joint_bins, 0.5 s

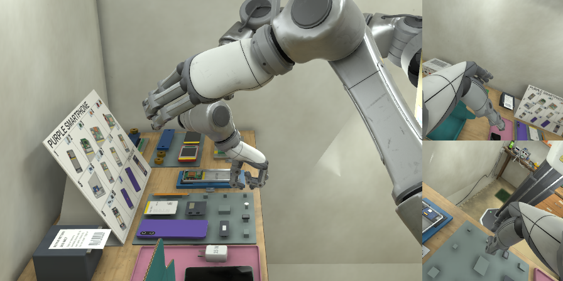R joints 92 46 -115 89 -57 77 43, 501 -192 59, 12 -11 -99, -99 -7 -11, 4, tips 17 36 123, 19 65 124, 7 47 80, -10 43 71. L joints 43 64 -4 131 65 -84 104, 612 265 441, 33 -71 -62, -89 -45 5, 104, tips 9 10 133, 25 -112 135, 7 -113 135, -11 -113 131. Torso joints 721. Base. Camera 580 985 653, 1 -93 -36, -100 1 -4

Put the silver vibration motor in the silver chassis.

127 100 126 109 123 158 90 9 128 128 128 128 128 128 128 128 128 128 128 128 128 128 128 128 128 128 128 255 128 128 128 128 128 128 128 128 128 128 128 128 128 128 128 128
